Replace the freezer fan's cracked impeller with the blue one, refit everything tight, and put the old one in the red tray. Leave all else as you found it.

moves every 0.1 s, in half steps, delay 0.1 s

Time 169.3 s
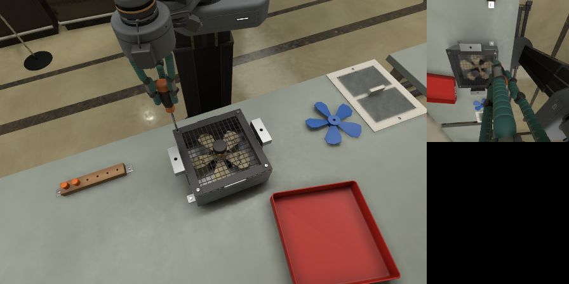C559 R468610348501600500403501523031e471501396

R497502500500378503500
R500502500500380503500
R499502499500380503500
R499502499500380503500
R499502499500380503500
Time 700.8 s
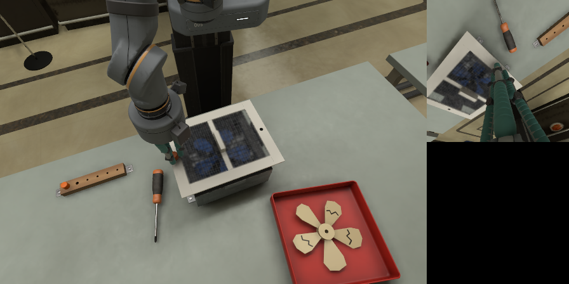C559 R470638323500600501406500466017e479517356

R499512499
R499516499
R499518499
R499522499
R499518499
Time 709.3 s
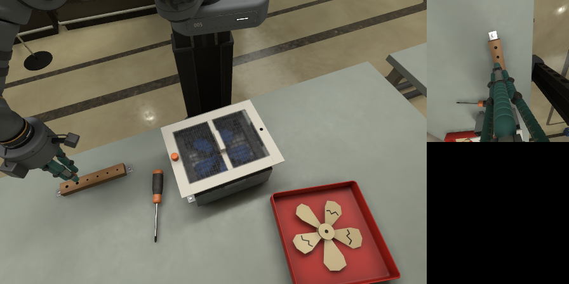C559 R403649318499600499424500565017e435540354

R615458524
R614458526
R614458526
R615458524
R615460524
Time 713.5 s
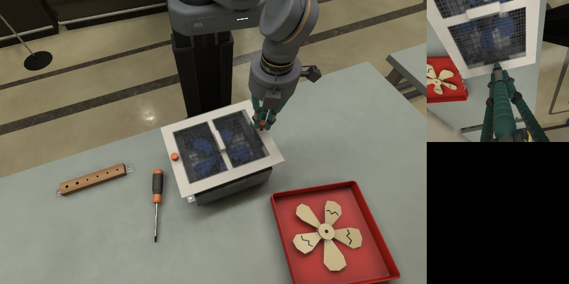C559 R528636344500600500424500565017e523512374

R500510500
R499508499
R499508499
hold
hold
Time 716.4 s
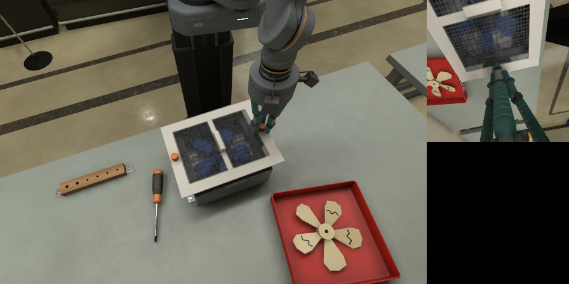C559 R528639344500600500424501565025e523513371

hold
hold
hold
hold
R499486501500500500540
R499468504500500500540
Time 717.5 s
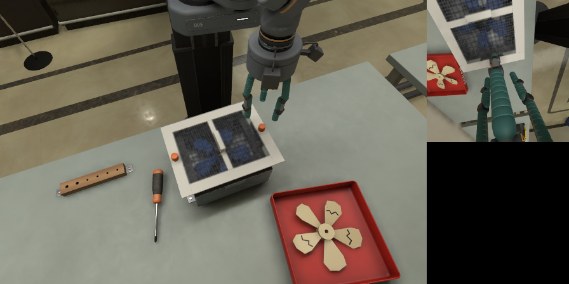C559 R526620351501600499424502565073e518503395

R488456527
R495480511
hold
hold
hold
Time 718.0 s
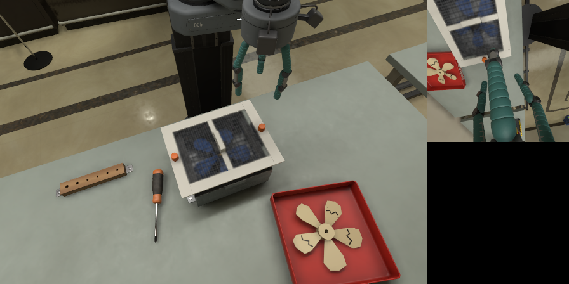C559 R524612356500600499424501565089e517502402

hold
hold
hold
hold
hold
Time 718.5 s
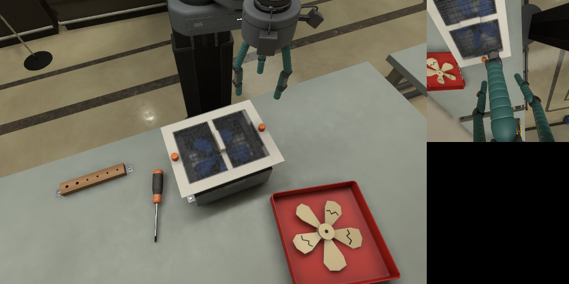C559 R524612356500600499424501565089e517502402

hold
hold
hold
hold
hold
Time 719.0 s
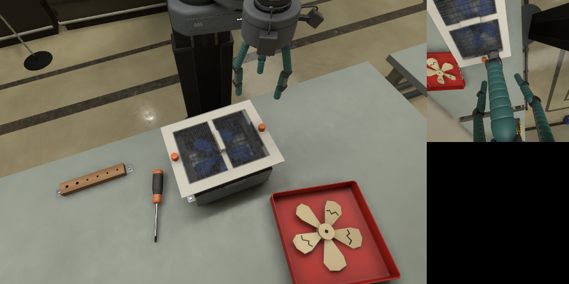C559 R524612356500600499424501565089e517502402

done
